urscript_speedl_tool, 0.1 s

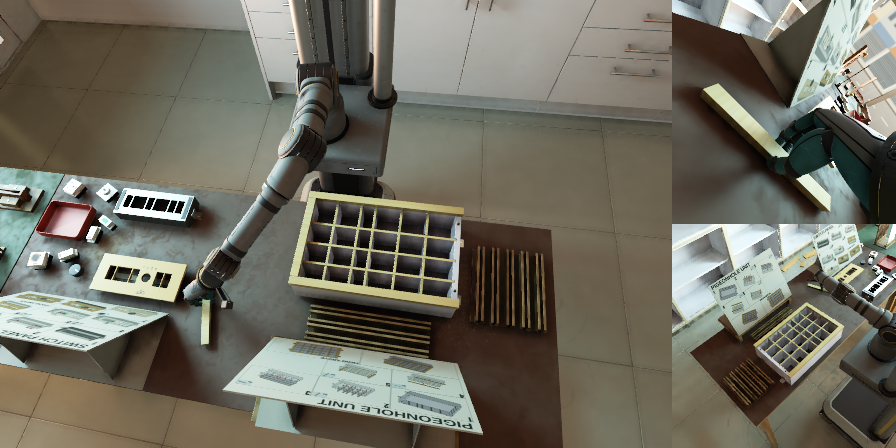R -428 1069 351, 0 100 0, -99 0 -12, 15, tips 13 24 104, 18 52 106, 3 53 105. Base. Camera 1079, -7 88 47, 100 8 0

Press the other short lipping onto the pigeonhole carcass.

speedl(in_tool([-0.001, 0.003, -0.058, 0.00, 0.00, 0.00]), a=5)
rq_move(252)
set_thumb([0.000, 0.000, 0.000])
set_index([0.000, 0.000, 0.000])
set_middle([0.000, 0.000, 0.000])
set_base([0.000, 0.000, 0.00])
